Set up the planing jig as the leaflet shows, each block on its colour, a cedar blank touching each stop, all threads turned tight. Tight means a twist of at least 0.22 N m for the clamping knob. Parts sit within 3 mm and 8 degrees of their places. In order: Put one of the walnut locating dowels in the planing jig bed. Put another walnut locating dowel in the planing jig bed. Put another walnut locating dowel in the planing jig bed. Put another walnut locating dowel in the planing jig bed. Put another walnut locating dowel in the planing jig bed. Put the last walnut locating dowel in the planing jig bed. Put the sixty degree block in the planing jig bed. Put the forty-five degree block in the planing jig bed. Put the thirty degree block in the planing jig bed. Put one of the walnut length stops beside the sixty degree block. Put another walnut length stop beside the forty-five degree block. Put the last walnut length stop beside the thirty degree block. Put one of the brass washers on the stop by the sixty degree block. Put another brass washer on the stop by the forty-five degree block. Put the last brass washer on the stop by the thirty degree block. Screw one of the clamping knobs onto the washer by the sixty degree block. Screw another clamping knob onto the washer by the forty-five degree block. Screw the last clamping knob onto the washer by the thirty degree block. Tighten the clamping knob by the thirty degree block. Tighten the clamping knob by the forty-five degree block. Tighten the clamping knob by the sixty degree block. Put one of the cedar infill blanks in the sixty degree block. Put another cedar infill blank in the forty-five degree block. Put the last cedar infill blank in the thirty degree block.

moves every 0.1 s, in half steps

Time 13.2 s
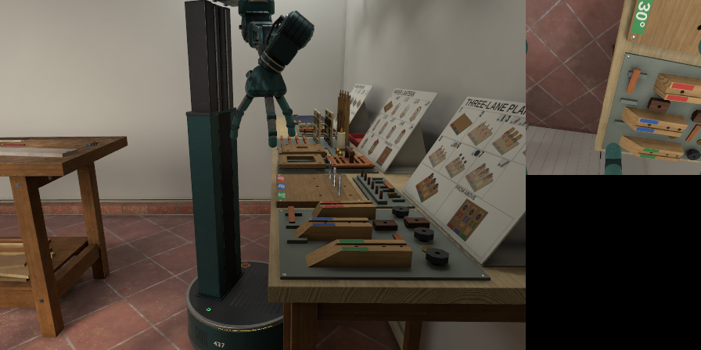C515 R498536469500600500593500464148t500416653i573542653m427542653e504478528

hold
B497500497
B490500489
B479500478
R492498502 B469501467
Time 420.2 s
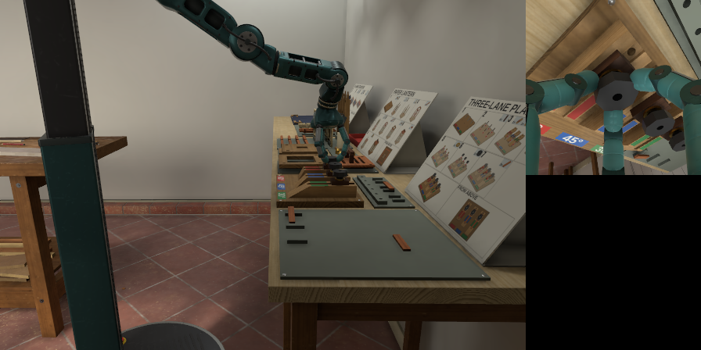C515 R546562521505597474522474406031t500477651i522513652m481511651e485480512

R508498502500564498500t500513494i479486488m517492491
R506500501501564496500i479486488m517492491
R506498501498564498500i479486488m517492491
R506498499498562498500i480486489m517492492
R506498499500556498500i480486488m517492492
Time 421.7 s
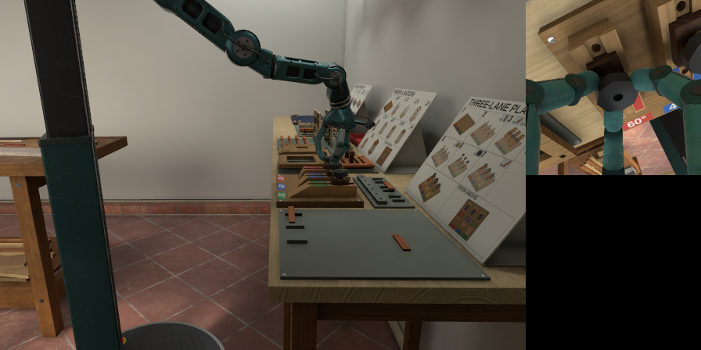C515 R547562521478596486419474447031t500477651i522513652m481511652e483483513

Rt501513494i480485488m518493491
Ri480485488m518493491
Rt501513494i480485488m518493491
Rt501510496i484488492m514494494
Rt500503499i494496498m505498498
R498498498500502500500t500499500i501500500m499500500
Rt500499500
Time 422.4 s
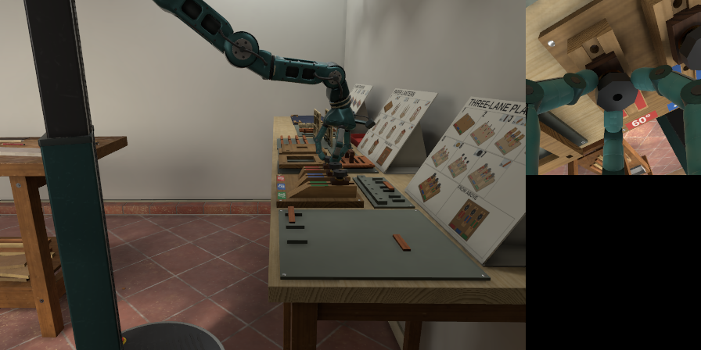C515 R547562521478597487418475449034t500475652i523513653m479512652e482484512

R498500498498494502500t500498500i502501500m499501500
R496502499498454502500t500498500i502501500m499501500
R496502501500412500500t500498500m498501500
R495502503500394500500m499501499
R497500503500390500500
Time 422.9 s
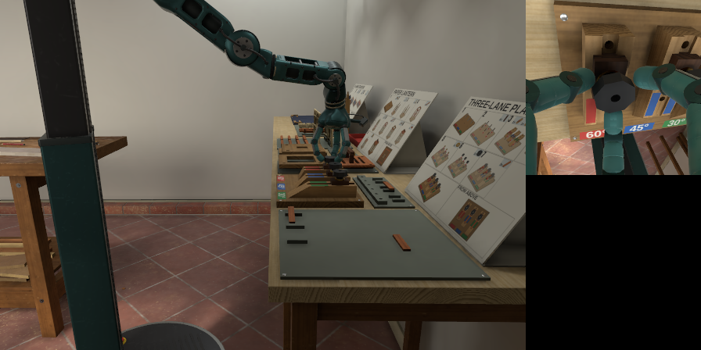C515 R547562521491596475466473410039t500473652i525514652m477513652e483484512

R498498502502390500500t500499500m498501500
R496500501502398502500t500498501i501500500m497501501
R498500502500436502500
R500498500500478500500
Rt500499500
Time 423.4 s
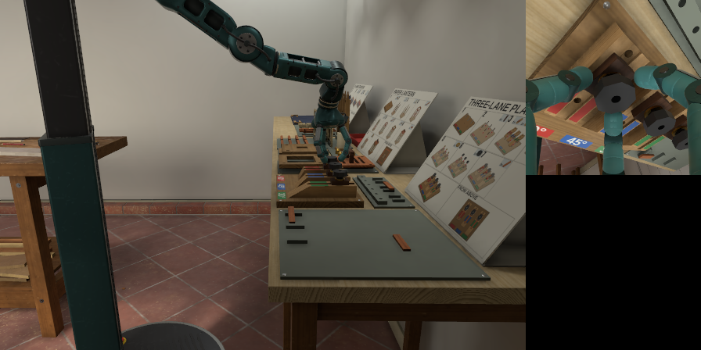C515 R547562521507597475523474406043t500471653i526515653m474515653e485481512

hold
Rt500503500i497498500m503498500
Rt500505500i495497500m505497500
Rt500505500
Rt500505500i495497500m505497500
Rt500505500i500500499m501500500
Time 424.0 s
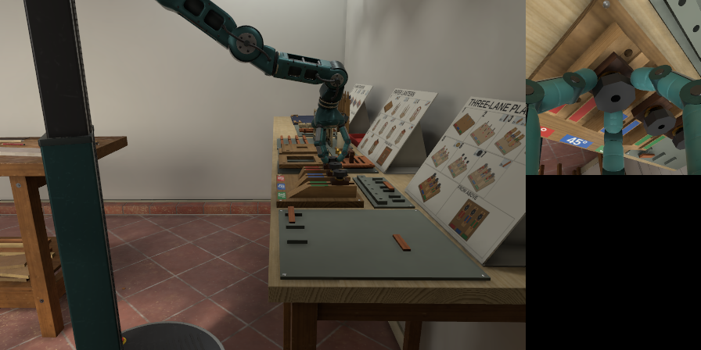C515 R547562521506597475523474406035t500475653i523513653m478513653e485481512

Rt500504499i494497498m506497498
R500500500500504500500t500509495i486492493m514492493
R502500500500526500500t500515492i479488489m521488488
R502500500500552500500t500516492i478487488m522488488
R502498502500562500500i480488490
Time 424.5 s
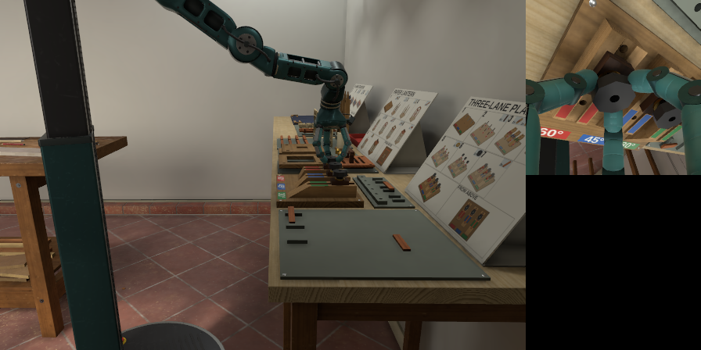C515 R547562520499596474499474404031t500476652i520512652m480512652e485481512

R503498505500560498500m520489490
R503496503500538498500
hold
R502496500500504498500
hold
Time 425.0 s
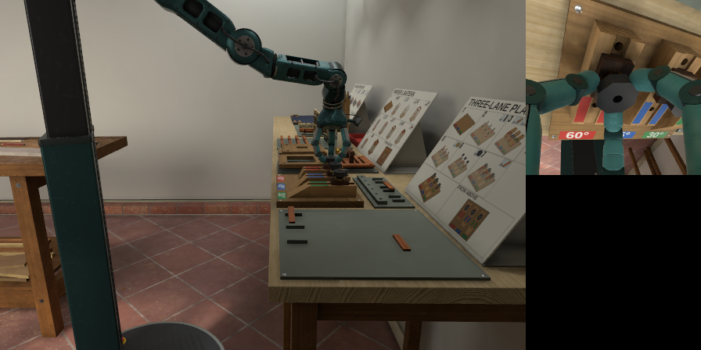C515 R547562521494596474478474406030t500477652i521512652m480511652e484483512

hold
R502496498500530500500
R504496499500558500500
R504496499500566498500
R500496498502562498500
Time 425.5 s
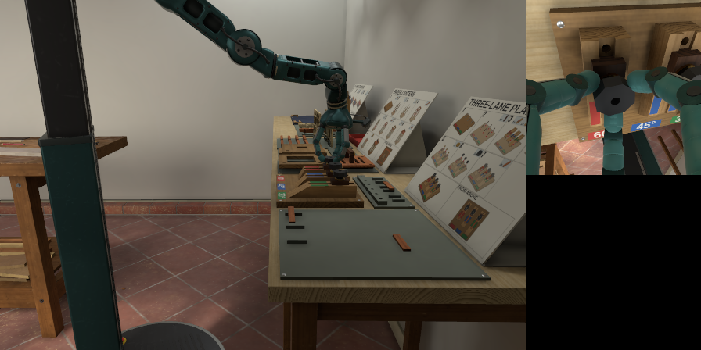C515 R548562521485596478445474421031t500478652i520511652m478513653e483483512

R498496502502540500500
R495498503500516500500t500514494m523487487
hold
hold
Rt500511496i486492493m518490491
Rt500504499i495497498m506497498
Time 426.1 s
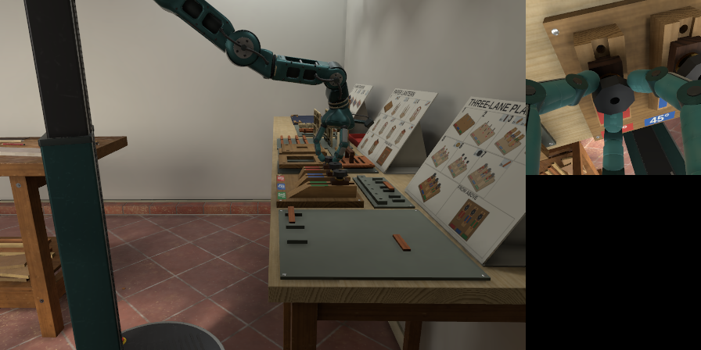C515 R548562520483597481436474427031t500477652i520512652m478513654e483484512

Rt500499500i501500500m499500500
Rt500499500m499501500
Rt500498500i501500500m498501500
Rt500498499i500500499
Rt500494499i504502499m495503499
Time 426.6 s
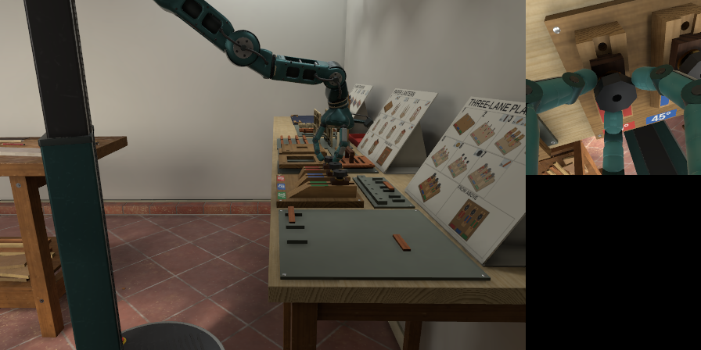C515 R547562521483597481435474428038t500474652i524514653m475514654e483484512

Rt500494500i505503499m495503499
Rt500494501i506503500m496502499
Ri503502500
hold
hold
R500496498
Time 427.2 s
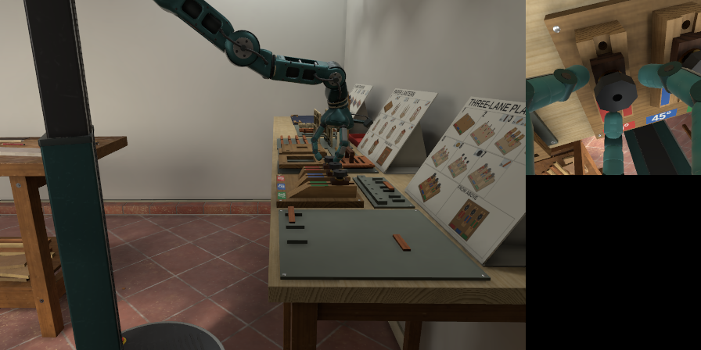C515 R547562521483597481436474428050t500468652i529517652m471517653e483484512

R500480498
R502462498503502497500
R510458492513500488500
R520466482523500480500
R529480478523500479500
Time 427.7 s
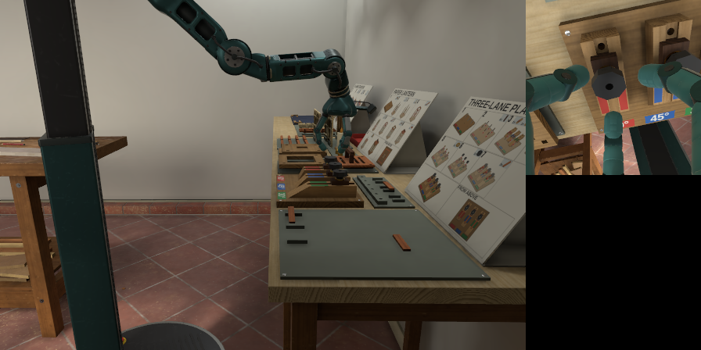C515 R551553519493599492433490426050t500468652i529517652m471517653e478489509

R531492478520500482500
R521498486513500488500
hold
hold
hold
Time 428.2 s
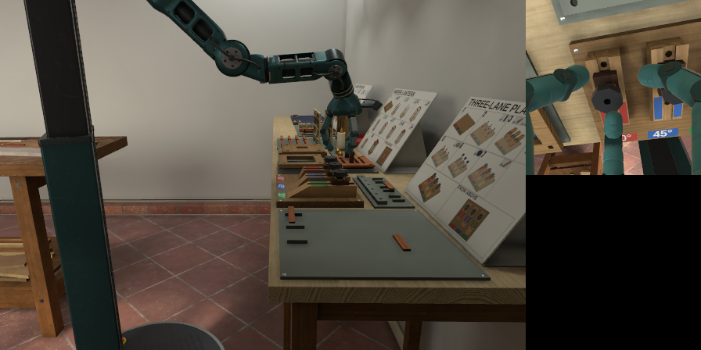C515 R555553517500600500433500426050t500468652i529517652m471517653e477490505

hold
hold
hold
R498500502 B502500498
R493500503 B503500496
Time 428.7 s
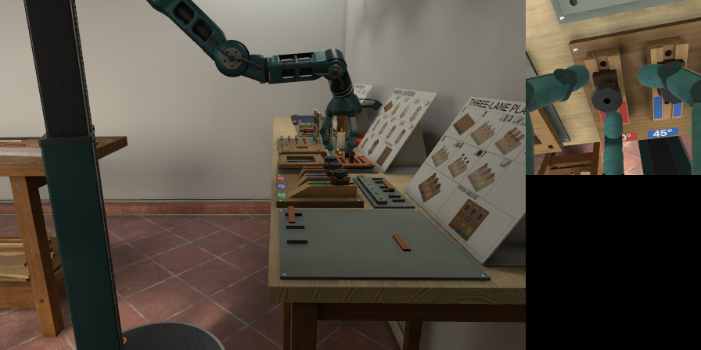C515 R555552517500600500433500426050t500468652i529517652m471517653e477490505

R489502502 B505500494
R487502503500498500500 B506500493
R485500505 B508500491
R482500509500498500500 B510500489
R480500510500496500500 B511500488
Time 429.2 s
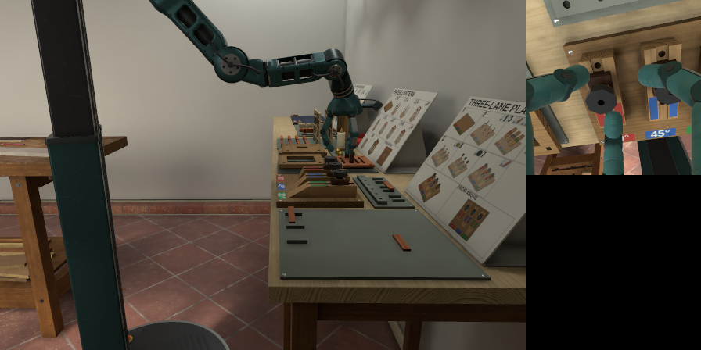C515 R555552515501600500432500427050t500468652i529517652m471517653e477494504

R477500514500496502500 B512500487
R473500517500496502500 B513500485
R471500517500494500500 B514500484
R469502519500494500500 B514500484
R469502522500494500500 B515500483
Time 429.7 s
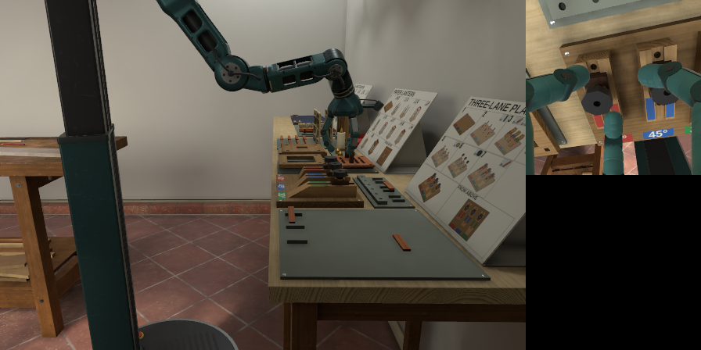C515 R555553514500600500431500428050t500468652i529517652m471517653e477500505

R467500524500494500500 B516500482
R467500524500494500500 B516500482
R467500525500492502500 B516500482
R466500525502492502500 B516500482
R466500525502494500500 B516500482
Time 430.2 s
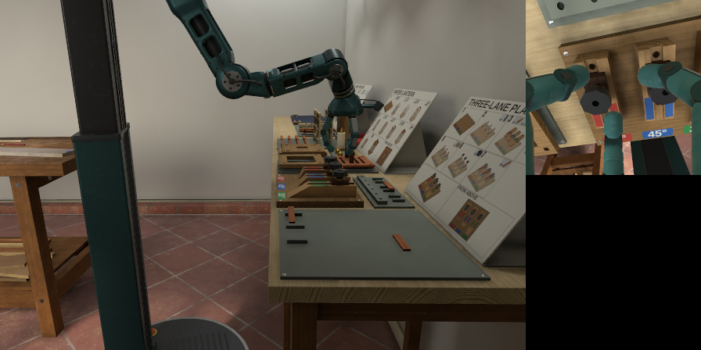C515 R555553513500600500431500428050t500468652i529517652m471517653e477504505

R468500526500494500500 B516500482
R469500527500494502500 B515500483
R469502527500494502500 B514500484
R471500525500492500500 B514500485
R474500524500492500500 B513500486
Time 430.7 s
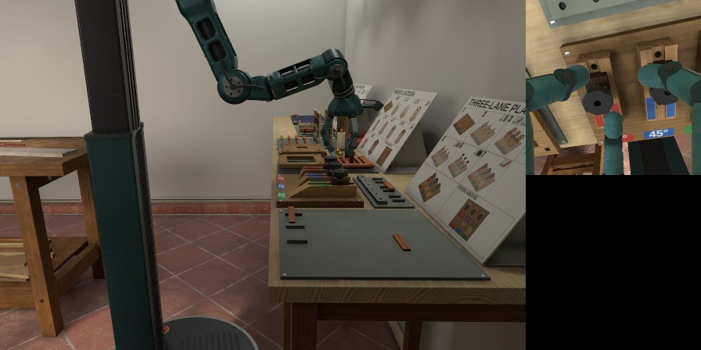C515 R555553514500600500431500427050t500468652i529517652m471517653e478508506

R476500522500494500500 B511500487
R478500522500496500500 B510500489
R480500520500496500500 B509500491
R485500518500496500500 B507500492
R489500514500496500500 B505500494
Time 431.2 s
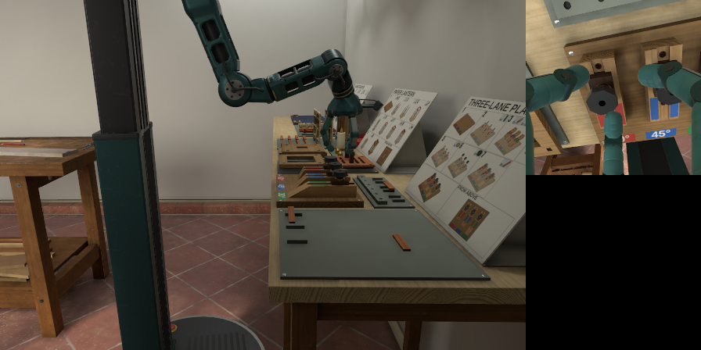C515 R555553515500600499432500427050t500468652i529517652m471517653e478510507

R491500512502496502500 B504500496
R494500510
R498498508500498500500
R498498506
R498500506500498500500
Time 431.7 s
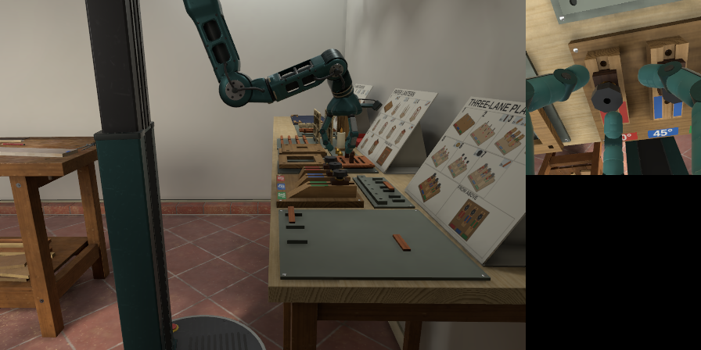C515 R555553517500600500433500426050t500468652i529517652m471517653e479510508

hold
hold
hold
Rt500499501i500500501
Rt500489503i508505503m492505502
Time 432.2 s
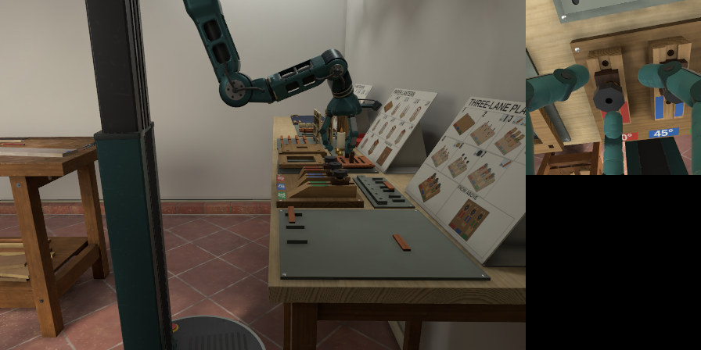C515 R555553517500600500433500426051t500467653i529517653m471517653e479510508

Rt500472504i524514504m476514504
Rt500460501i537521501m463521501
Rt500461497i536521497m464521497
Rt500475496
Rt500487497
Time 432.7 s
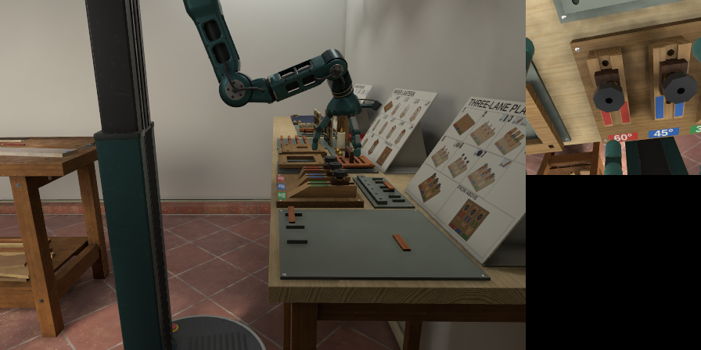C515 R555553517500600500433500426147t500419653i571541653m429541653e479510508

hold
hold
hold
hold
R504496498500502500500t500507500i496498500m504498500
